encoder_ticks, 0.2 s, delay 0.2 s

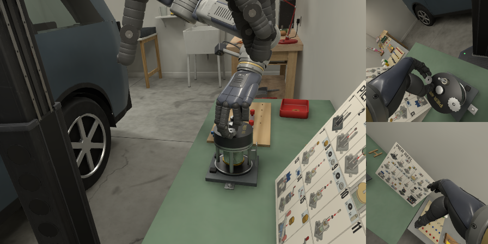R joints 93 49 -53 121 61 -100 1, 369 -395 1247, 0 0 -100, 100 0 0, 96, tips 15 -12 123, 21 106 124, 4 106 125, -13 107 122, -28 104 102. L joints 5 57 -83 51 97 -71 -90, 432 -61 995, 0 1 -100, 61 80 1, 22, tips 18 -28 124, 24 -64 126, 7 -64 125, -10 -43 56, -22 -42 51. Torso joints 816. Base. Camera 387 -644 1288, -11 90 -42, 99 8 -8
3101,2606,1449,3420,2738,913,2056,96,15,-12,123,21,106,124,4,106,125,-13,107,122,-28,104,102,2106,2696,1107,2634,3156,1235,1021,22,18,-28,124,24,-64,126,7,-64,125,-10,-43,56,-22,-42,51,816,0,0,2048

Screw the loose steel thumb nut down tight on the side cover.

3102,2605,1448,3418,2737,914,2054,96,15,-12,123,21,106,124,4,106,125,-13,107,122,-28,104,102,2299,2593,1033,2915,2822,1486,1664,28,17,-26,124,24,-68,126,7,-67,125,-10,-42,58,-22,-40,55,817,0,0,2048
